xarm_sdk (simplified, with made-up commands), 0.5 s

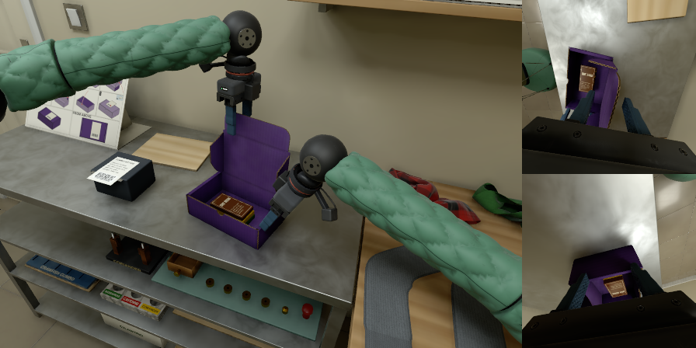R 764 -2 74, 9 41 -91, -97 24 1, 75. L 877 140 222, -2 1 -100, 98 -22 -2, 50. Base. Camera 242 -136 563, 78 26 -57, 35 -94 5
right.set_servo_cartesian([763.7, -2.0, 74.1, 179.3, 25.1, -104.1])
right.set_gripper_position(580)
left.set_servo_cartesian([877.3, 140.1, 222.0, -179.0, -0.2, 77.5])
left.set_gripper_position(387)
base.move(0.0, 0.0, 0.0)

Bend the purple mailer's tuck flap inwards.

right.set_servo_cartesian([764.3, -0.9, 61.6, 180.1, 24.1, -103.4])
left.set_servo_cartesian([874.0, 122.7, 221.0, -179.0, -0.1, 77.5])
